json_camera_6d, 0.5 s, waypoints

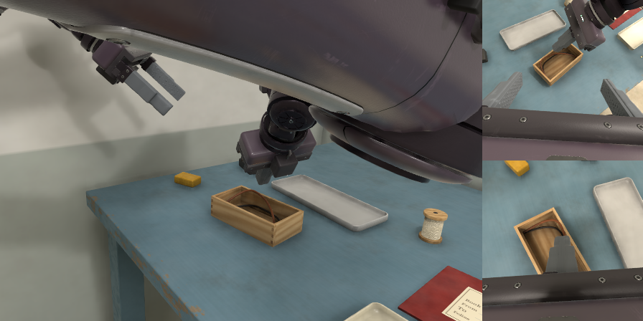R 39 28 709, -16 52 84, 94 -19 30, 0. L -114 -101 653, 71 67 21, -3 32 -95, 110. Camera 345, 5 -94 -33
{"right": {"position": [0.039, 0.028, 0.709], "rotation": [-0.315, -0.832, 0.457, 0.935, -0.191, 0.298], "gripper": 0.000}, "left": {"position": [-0.114, -0.101, 0.653], "rotation": [0.701, -0.669, -0.249, -0.026, 0.324, -0.946], "gripper": 0.110}}

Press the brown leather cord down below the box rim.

{"right": {"position": [0.027, 0.067, 0.745], "rotation": [-0.239, -0.835, 0.496, 0.942, -0.074, 0.329], "gripper": 0.000}, "left": {"position": [-0.114, -0.100, 0.653], "rotation": [0.700, -0.669, -0.249, -0.026, 0.325, -0.945], "gripper": 0.110}}
